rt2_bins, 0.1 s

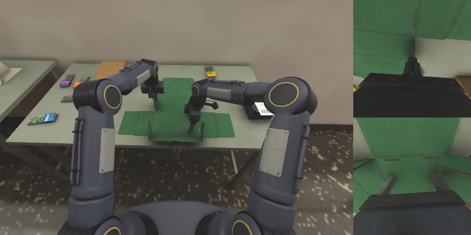R 544 -64 816, 0 18 -98, -100 0 0, 99. L 680 118 854, 21 -2 -98, 1 100 -1, 2. Base. Head 0 50. Camera 49 0 1442, 64 0 -77, 0 -100 0

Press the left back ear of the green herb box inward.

0 128 128 128 128 128 128 23 120 128 134 127 130 128 246 128 128 128 128 128
